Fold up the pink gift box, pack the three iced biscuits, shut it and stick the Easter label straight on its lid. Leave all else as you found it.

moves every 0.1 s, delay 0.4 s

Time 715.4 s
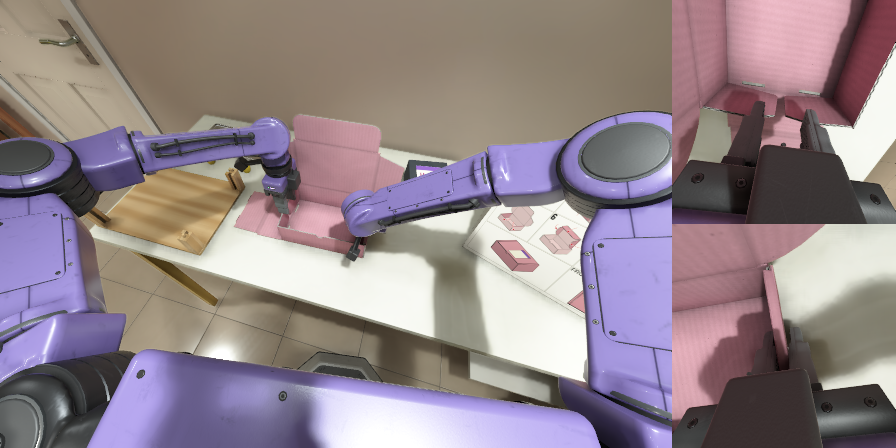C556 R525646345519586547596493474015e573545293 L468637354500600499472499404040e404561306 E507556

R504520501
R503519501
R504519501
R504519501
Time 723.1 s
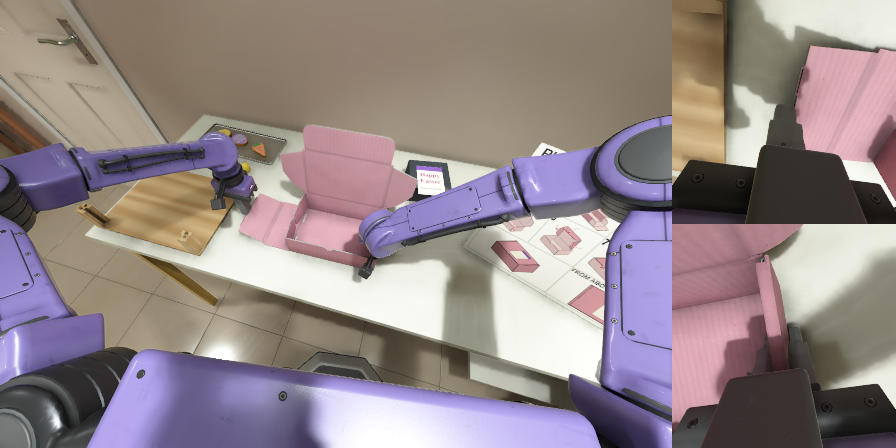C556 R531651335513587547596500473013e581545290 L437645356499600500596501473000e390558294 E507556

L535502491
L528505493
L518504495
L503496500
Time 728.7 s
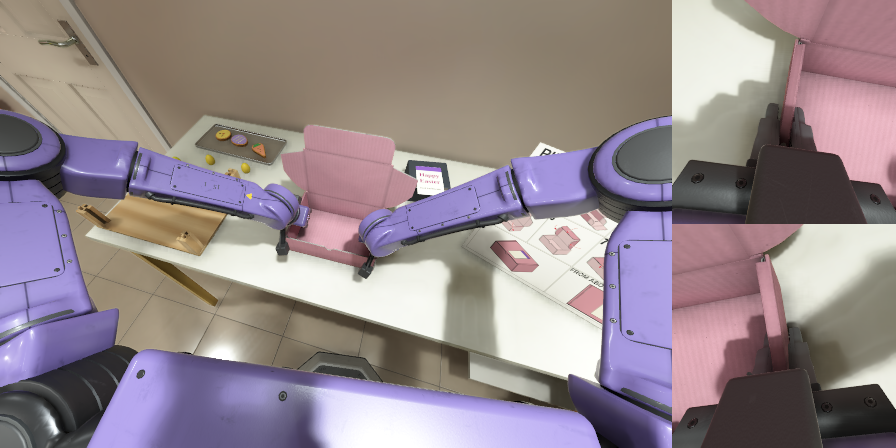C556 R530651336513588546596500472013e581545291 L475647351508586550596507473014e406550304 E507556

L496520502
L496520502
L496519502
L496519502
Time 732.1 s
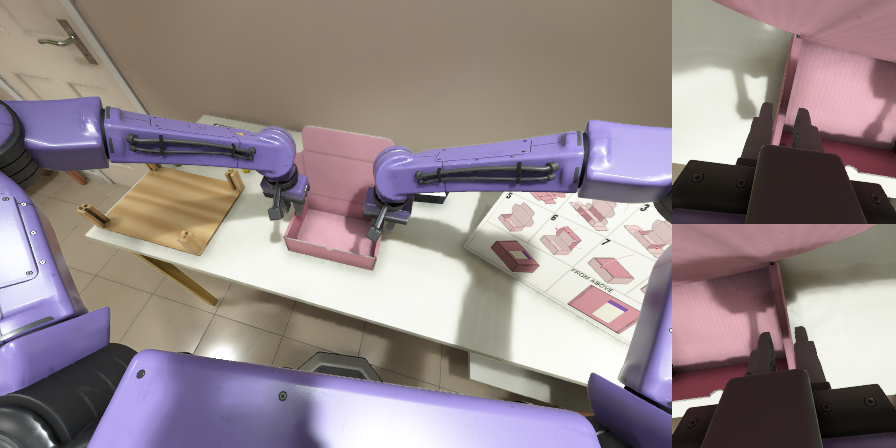C556 R529631331503599510597500474024e591540284 L474631345502599510597501475025e407541299 E507556

R499517500499500494500 L501516499502500507500
R500518501 L501517500
R500515500 L500514500
R501517500 L499516501
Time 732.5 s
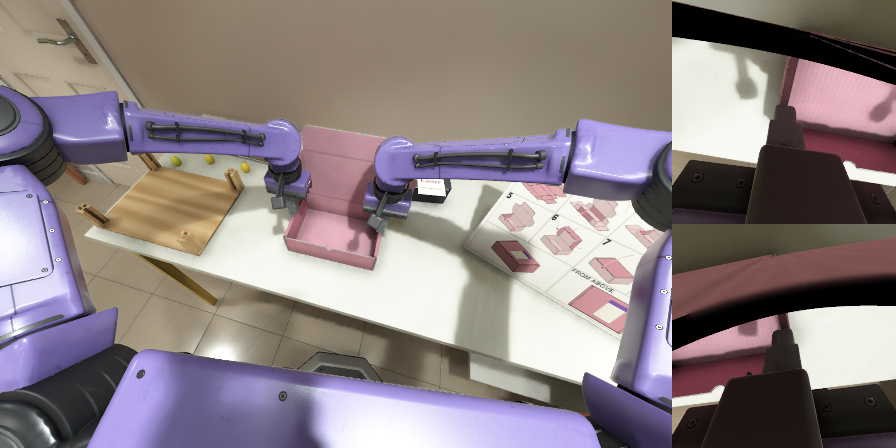C556 R529632331502600499597497474000e590543286 L474632345498600501597502475000e411542302 E507556

L499516501
R501515500 L499514501
R501507500 L499507501
R501497500e503499498 L499496501
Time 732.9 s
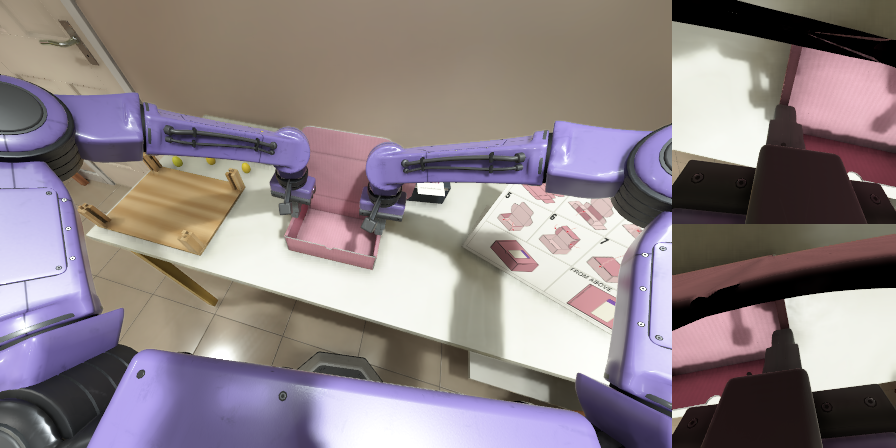C556 R528635332506600499596494474000e586544290 L474635346493600503596508475000e416542305 E507556

R501479500e505491494 L499478501
R501463500e506484490 L500462501e491485489
R500463499e504483491 L500464499
L500480497
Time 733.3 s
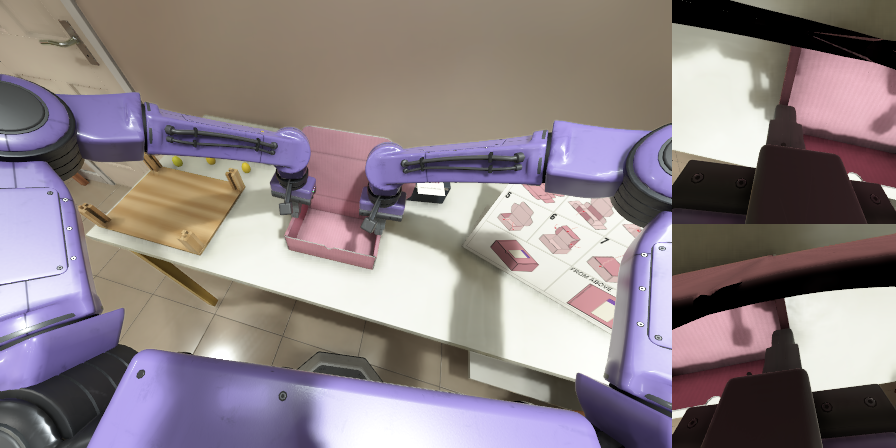C556 R528635332507600499596493474000e586544289 L474635346492600503596508475000e416542305 E507556

hold
R500501502
hold
hold
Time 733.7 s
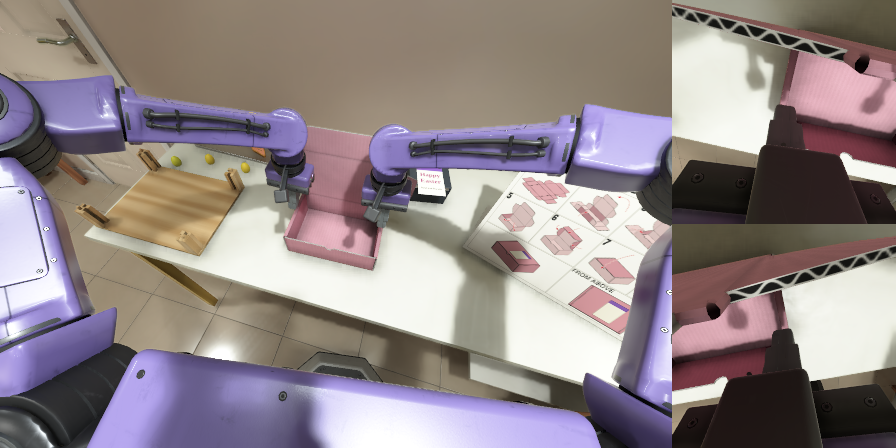C556 R529625331506600498596493474000e587540286 L474625345493600503596508475000e414538301 E507556

L500499498
L500499498
R501500498 L500499499
R501500498 L500499499
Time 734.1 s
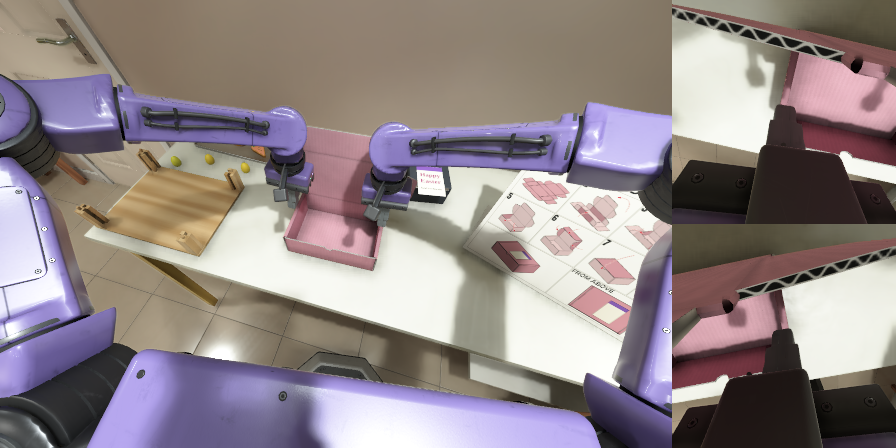C557 R528625331506600498596493474000e587539284 L474625345493600502596508475000e414537300 E507556

hold
hold
hold
hold
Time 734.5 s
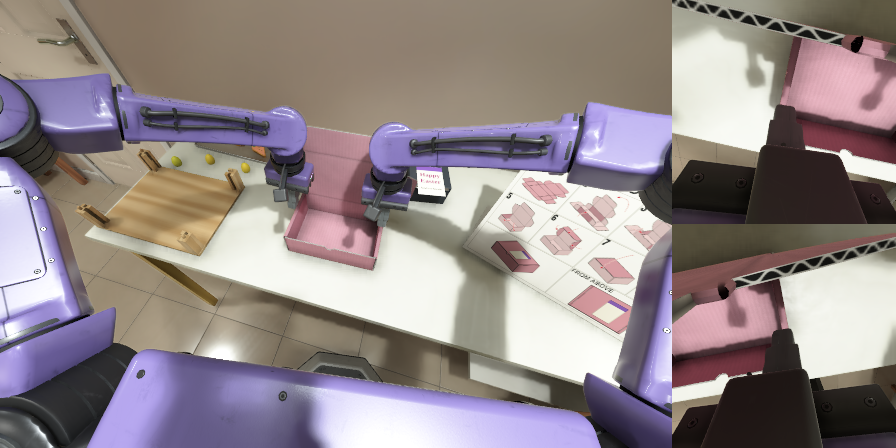C556 R529624330506600498596493474000e588539285 L474624345493600502596508475000e414537300 E507556

R498496493 L490494497
R495491483500500501500 L479487494500500500510
R491484470 L465481493500497500506
R488479460501500502500e509482484 L457481494500493499500e465498476
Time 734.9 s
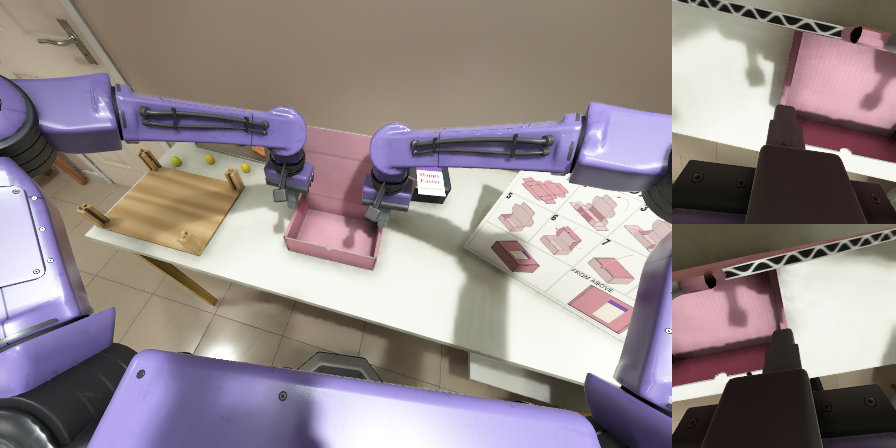C556 R529624330506600498596493474000e588539285 L474624344493600502596508475000e413537300 E507556

R487477454501500502500e510481482 L454485500500487499508e467502478
R486476453500501503500e510482480 L456492507500482499514e473504482
R486476453500500503500e507481480 L459497512500478499500e481504486
R487477455500500503500e506482480 L461499514500477499507e484504488
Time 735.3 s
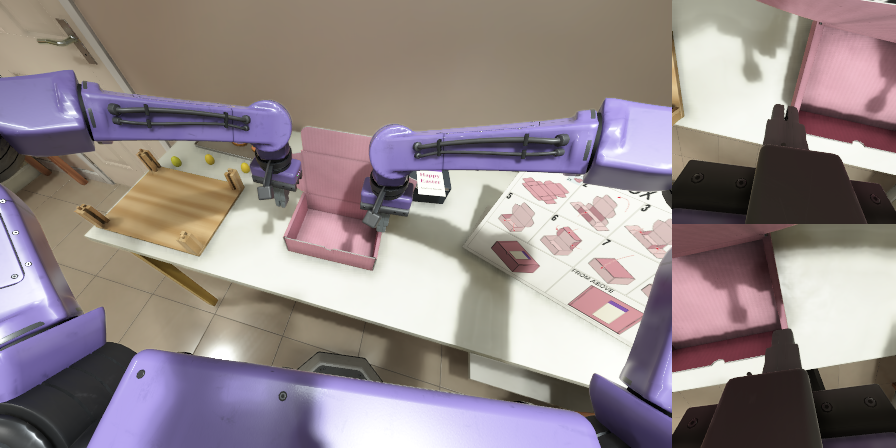C556 R527621324505600498596494474000e589536282 L466620343493600502597508476002e408535297 E507556

R489481461500500502500e505485483 L461499514500477499500e485505490
R492485470 L460500514500477500507e487505491
R495492483499500501500 L460500514501477500500
R498496493 L460500515501477500507
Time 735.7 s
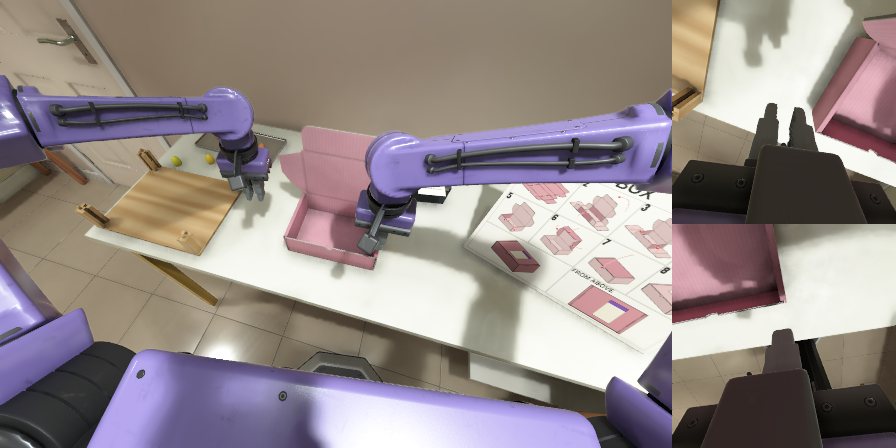C556 R522612307502600500596498474000e592529276 L451616345495600501600505498023e397536289 E507556

L461500515501478499500
L461500514500478499507
L461500514500478499500e491507495
L460500514501477499507
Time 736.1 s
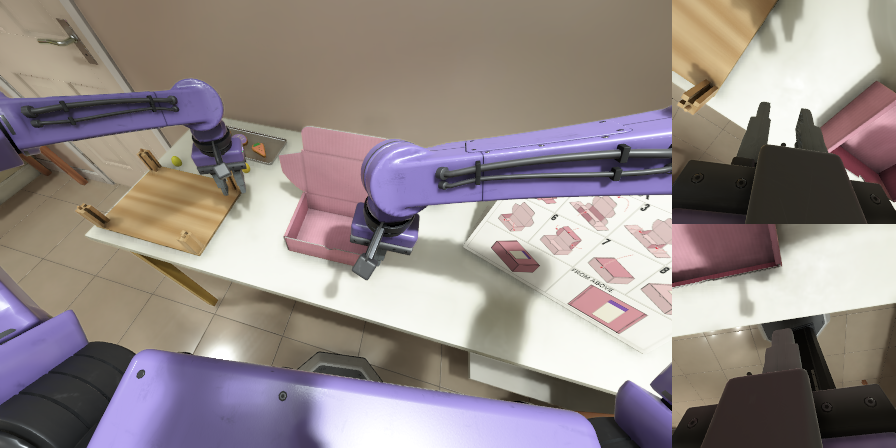C556 R519607298500600500596500474000e593524271 L437616351495600500596504526037e393538286 E507556

L461500514501477499500
L461500514501477499507
L461499514500478499500
L462499514501478499503e499505502
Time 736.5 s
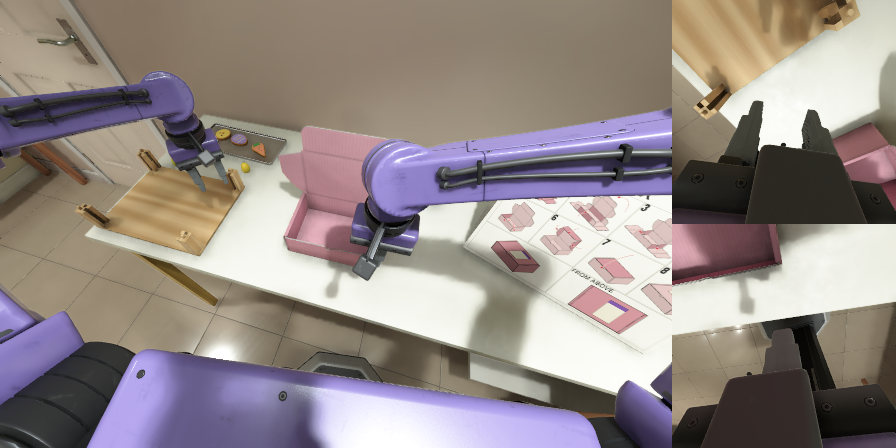C556 R519607298500600500597500474000e593524271 L423616356497600499586503551051e389539284 E507556

L468499512501481500500e499505502
L475500509501486500500
L486500505500492500500
L494500502
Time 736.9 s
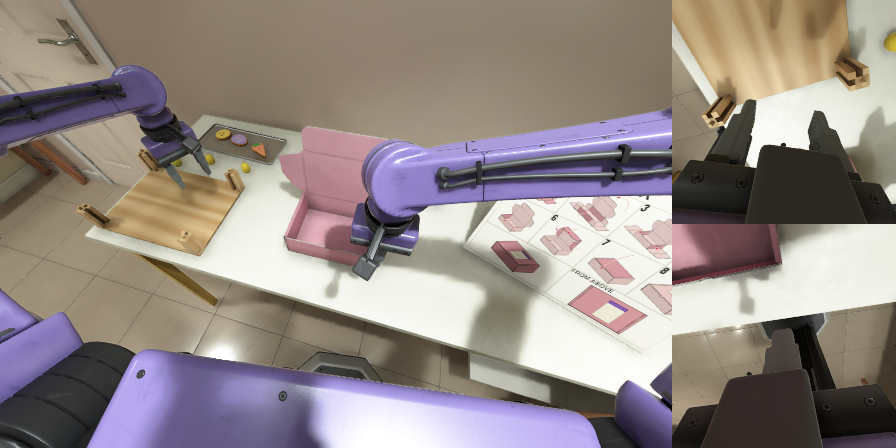C556 R519608298500600499597500474000e593524271 L409616361499600499568501573061e387541283 E507556

hold
hold
hold
hold
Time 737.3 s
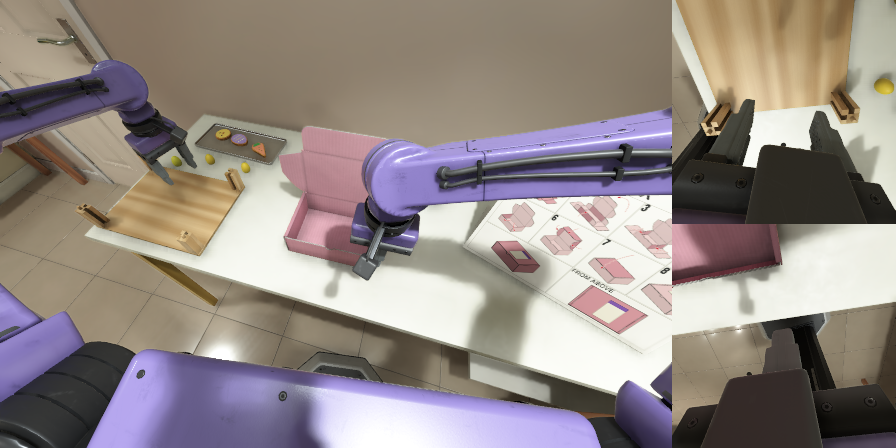C556 R519607298500600499597500474000e593524271 L401616364500600500556500583061e387543283 E507556

hold
R500500501 L501500501
L501500502
hold
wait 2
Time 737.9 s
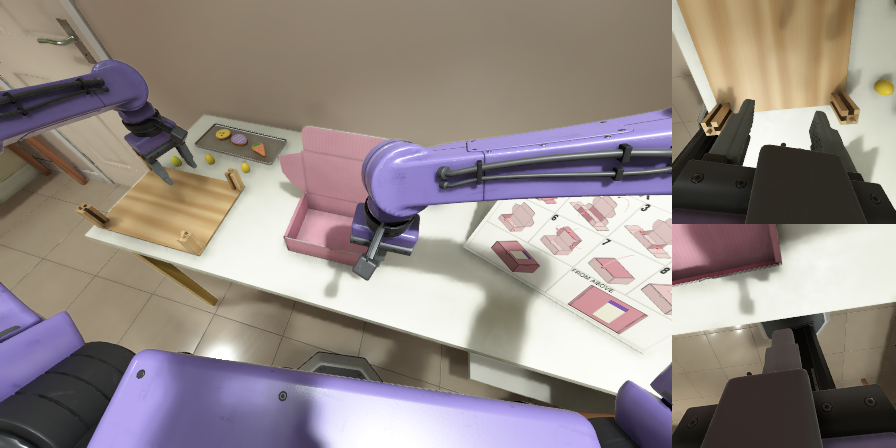C556 R519607298500600499597500474000e593524271 L401616364500600500555500583061e387543283 E507556

R500500500
hold
B500500502
B500500508
B500500518
B500500530
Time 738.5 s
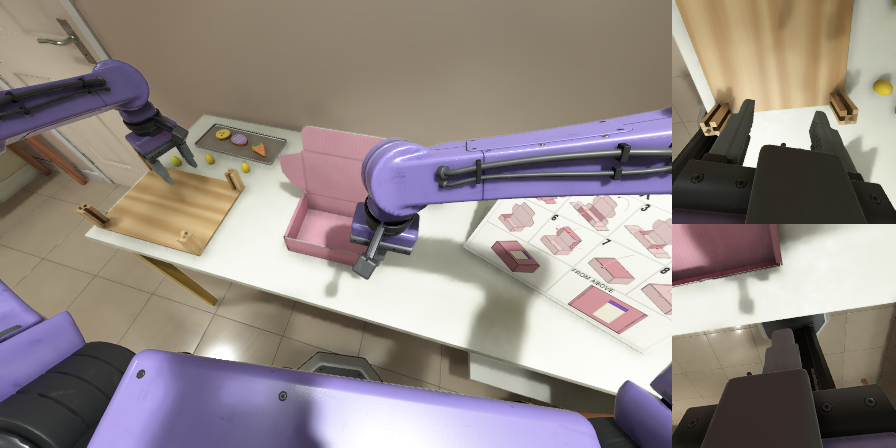C556 R519607298500600499597500474000e593524271 L401616365500600500555500583061e388543284 E507556

L498501499 B500500540
B500500549
R499500500 L498500499 B500500557
L499499499 B500500564
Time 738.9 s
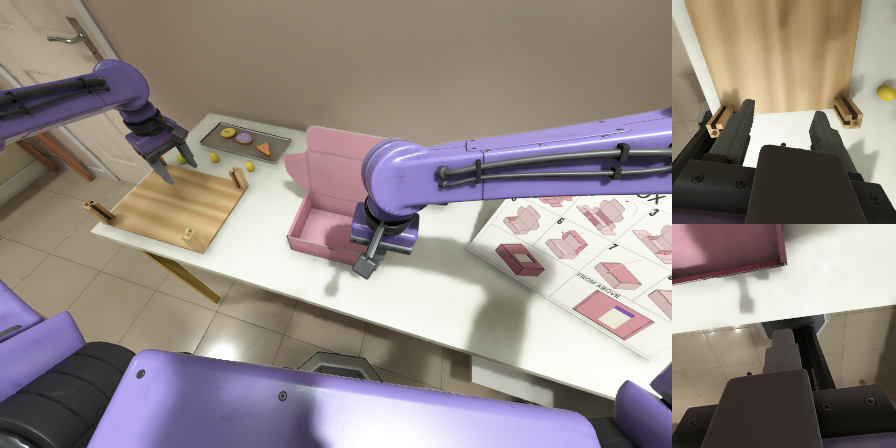C556 R519607298500600499597500474000e593524270 L401616364500600500555501583061e388543285 E507556

B501500571
L499500499 B501500577
R499500500 L499500499500499500500 B501500582
B500500586
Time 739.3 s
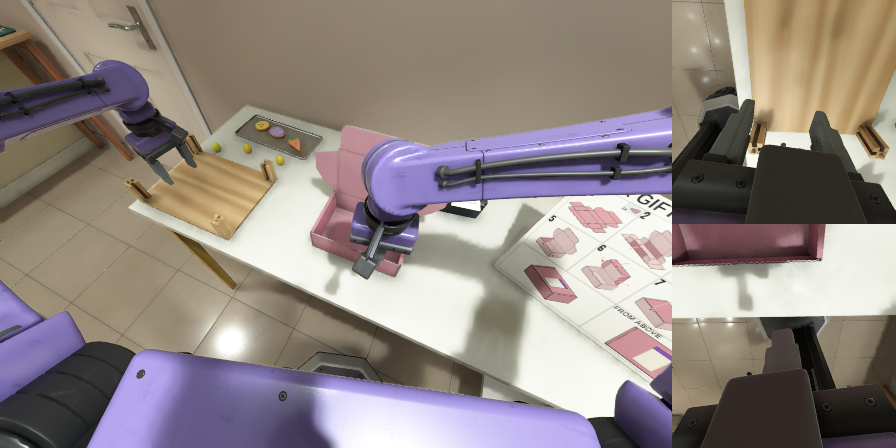C556 R519607298500600499597500474000e594524269 L401616364500600500555501583061e389543286 E507556

B500500588
B501500589
B501500588
B501500588
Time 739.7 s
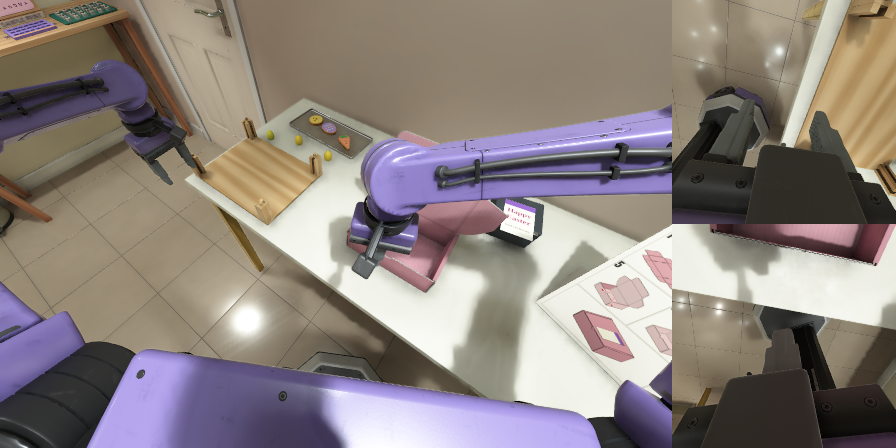C557 R519608298500600499597500474000e594524268 L401616364500600499555501584061e389543287 E507556

B501500586
B501500582
B501500576
L501500500 B500500571
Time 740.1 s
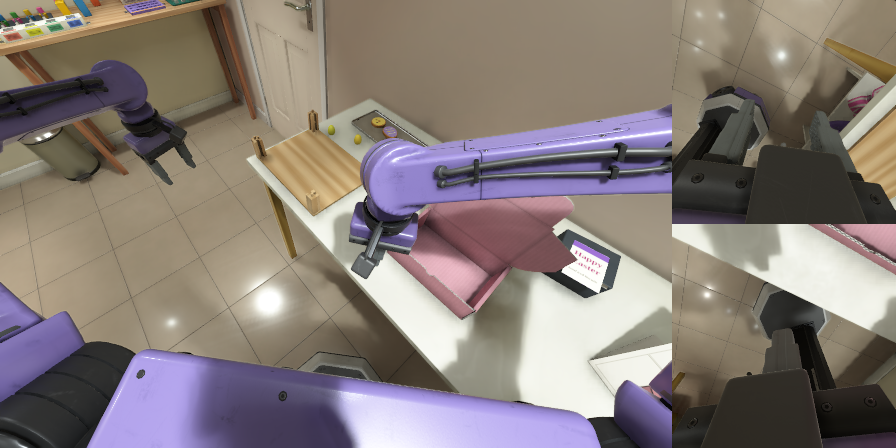C556 R519608298500600499597500474000e594524268 L401616364500600500555500584061e390543287 E507556

B501499563
B501499556
B501499547
R501500500 L501500501 B500499539
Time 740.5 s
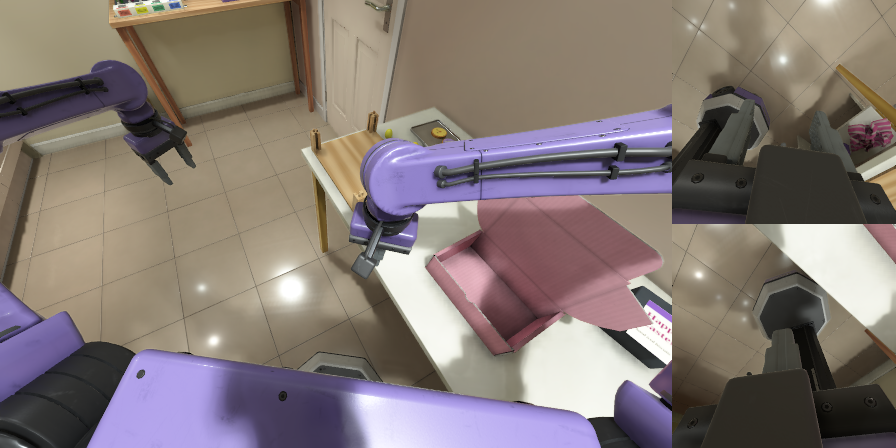C556 R519608298500600499597500474000e594524269 L401616364500600500555500584061e389543286 E507556

B500499528
L502499500 B501499517
R502500499 L503499501500501500500
B508499502
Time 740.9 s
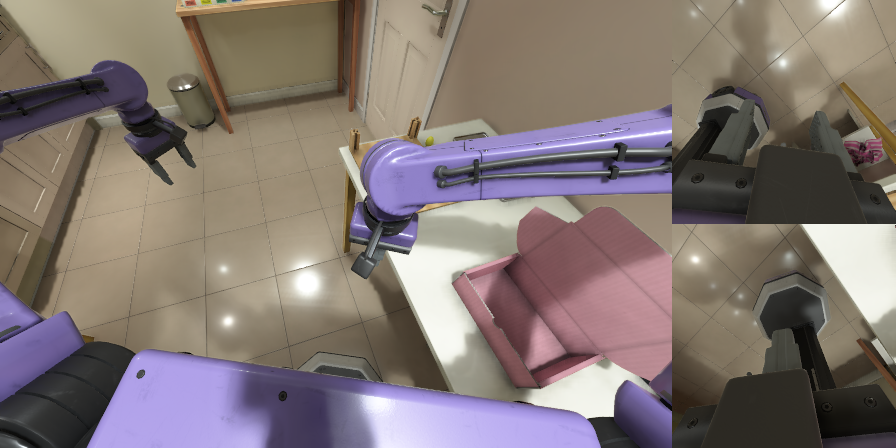C556 R519608298500600499597500474000e594524270 L401616364500600500555500584061e389543285 E507556

B519499501
B534500503
B546500510
B557501511
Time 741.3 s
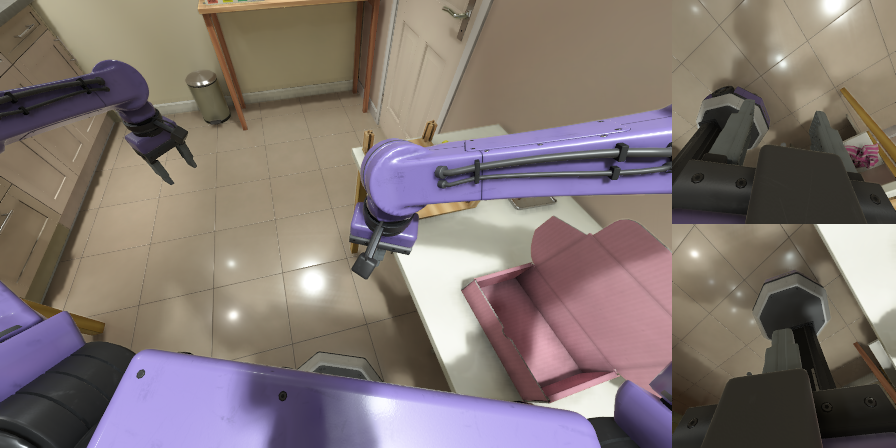C556 R519607298500600500597500474000e593524271 L401616364500600500555500583061e388543284 E507556

B564501510
B568502511
B567502509
B564502508
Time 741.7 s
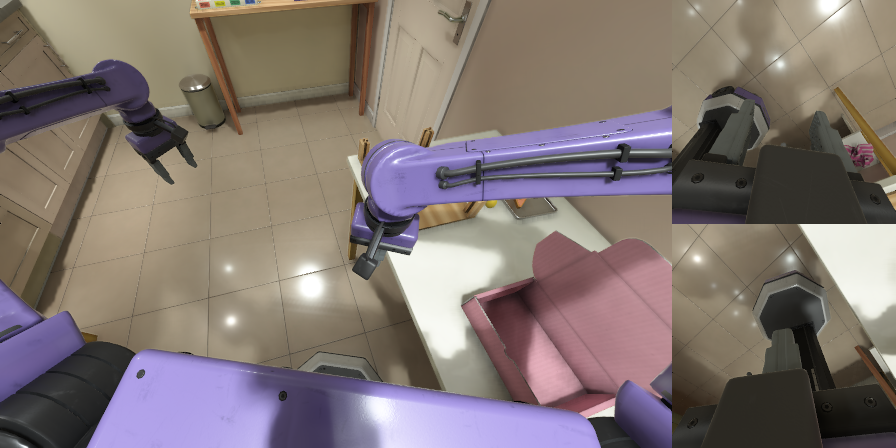C556 R519607298500600500597500474000e592524269 L401616365500600500555500583061e387543282 E507556

B558502504
R500499499 B549502504
B537502502
B523502500
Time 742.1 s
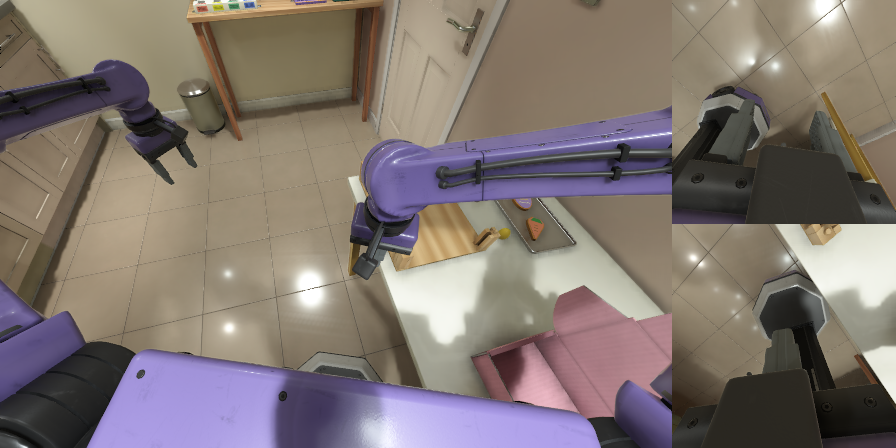C557 R519608298500600499597500474000e592524267 L401616364500600499555501583061e387543281 E507556

hold
B501501493
B499501487
B500501479
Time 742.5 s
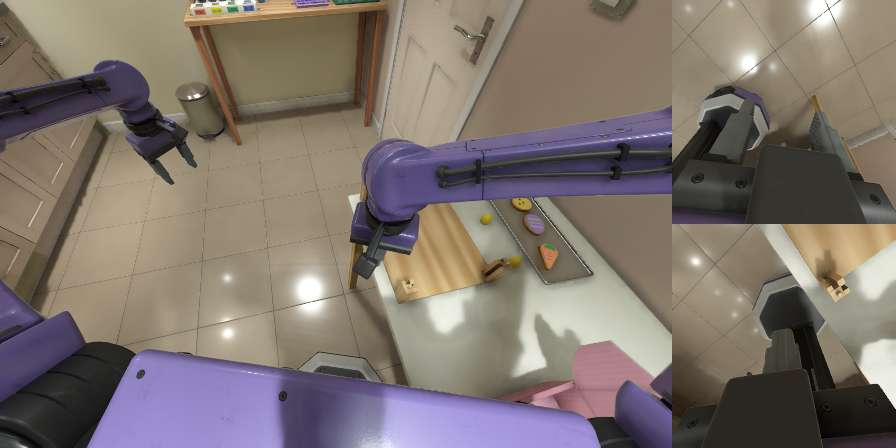C557 R519608298500600499597500474000e593524268 L401617364500600499555501583061e388542282 E507556

B500501472
R501501502500501500500 L502501502 B500501464
B500501458
B500501452
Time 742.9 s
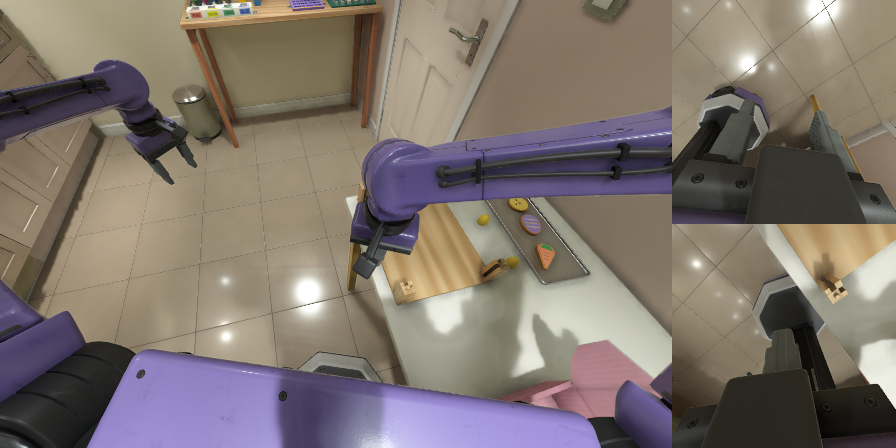C556 R519607298500600500597500474000e593524272 L401616365500600500555500583061e388543284 E507556

R501500499 L501499500 B500501446
B500501440
B500501434
R501500500 B500501429
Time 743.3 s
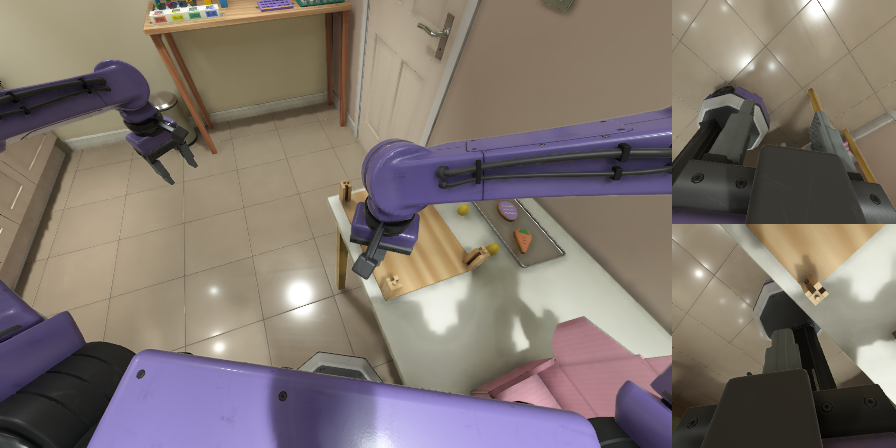C556 R519607298500600500596500473000e592524272 L402616364500600500555500583061e387542282 E507556

B500501424
L501499499 B500501420
B500501417
L501500500 B500501414
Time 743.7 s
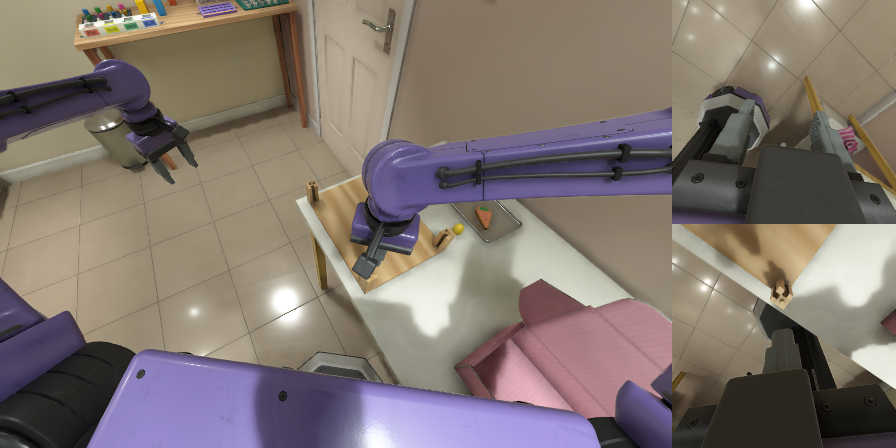C557 R519608298500600500596500473000e592524273 L402617365500600499555500583061e387542281 E507556

B501502411
L501500500 B501502409
B501502408
B500502407
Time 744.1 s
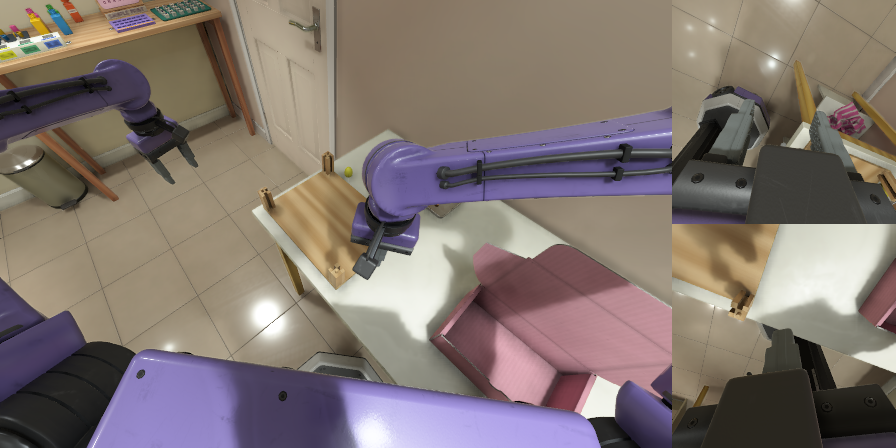C556 R519608298500600500596500473000e592524273 L402616365500600499555500583061e386542281 E507556

B500502407
B501502408
B501502410
B501502412
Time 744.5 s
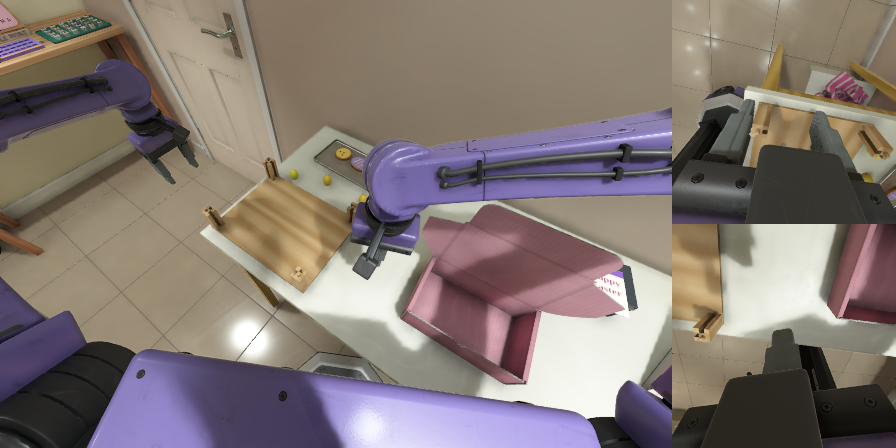C557 R519608298500600500596500473000e591524273 L402617365500600499555501583061e386542281 E507556

B501502414
B501502418
B501502421
B501502425
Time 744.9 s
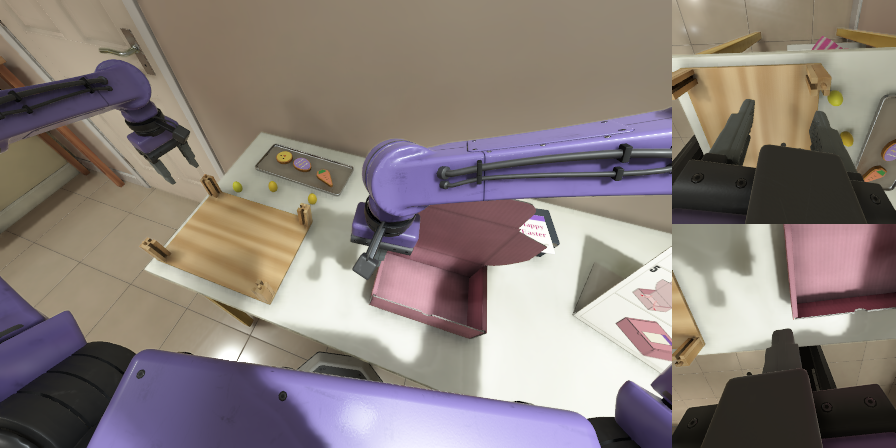C556 R519608298500600500596500473000e591524273 L402617365500600499555501583061e386542281 E507556

B502502431
L499500500 B502502435
B501502441
B501502447
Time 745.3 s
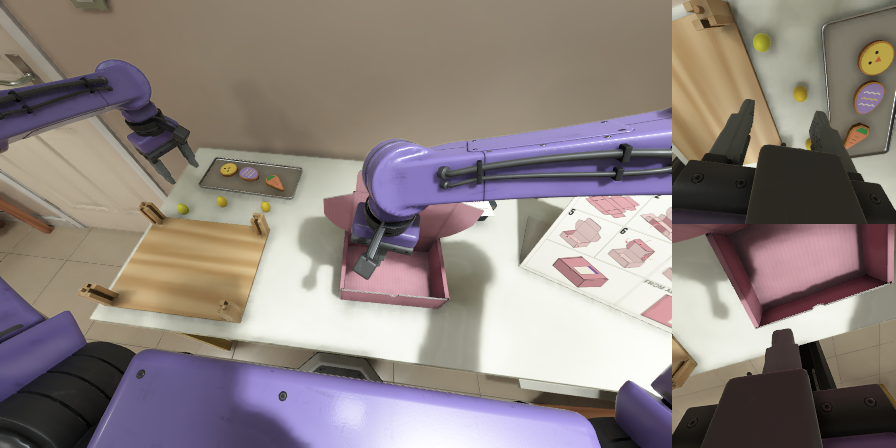C556 R519608298500600500596500473000e592524273 L402616365500600499555501583061e387542282 E507556

L499499499 B501502455
B501502462
R499500500 L499500499 B500502467
L499500499 B500502475
